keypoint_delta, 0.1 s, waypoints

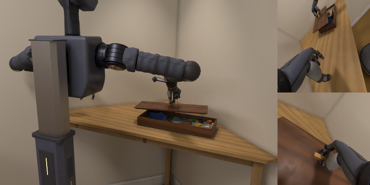R 213 430 1485, 3 100 2, 36 -3 93, 10, tips 13 34 124, 25 57 125, 6 59 125, -11 43 56, -22 42 51. L -342 422 1573, -1 100 0, -100 -1 -8, 40, tips 15 -9 125, 15 -84 125, 7 -43 74, -10 -40 66, -21 -39 60. Base. Camera 550, 0 24 97, 100 -1 0

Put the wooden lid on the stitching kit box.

R506498479503500508496501490t506533484i496485493m499482491r500500500l501499500 L500500499505501502496500500t500500500i500500500m500500500r500500500l500500500 B500500500
